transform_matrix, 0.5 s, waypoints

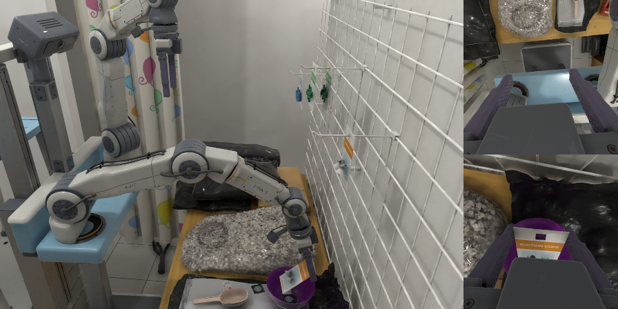R 925 -137 146, 28 2 -96, 8 -100 0, 69. L 506 41 634, 0 0 -100, 0 -100 0, 80. Camera 738 -932 918, -5 89 -45, 100 6 0
right matrix: 0.956 0.076 0.283 0.925 0.073 -0.997 0.020 -0.137 0.283 0.002 -0.959 0.146; gripper: 0.069
left matrix: 1.000 -0.001 0.001 0.506 -0.001 -1.000 0.000 0.041 0.001 0.000 -1.000 0.634; gripper: 0.080

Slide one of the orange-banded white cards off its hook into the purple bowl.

right matrix: 0.954 0.076 0.291 0.947 0.073 -0.997 0.021 -0.135 0.292 0.001 -0.957 0.091; gripper: 0.066
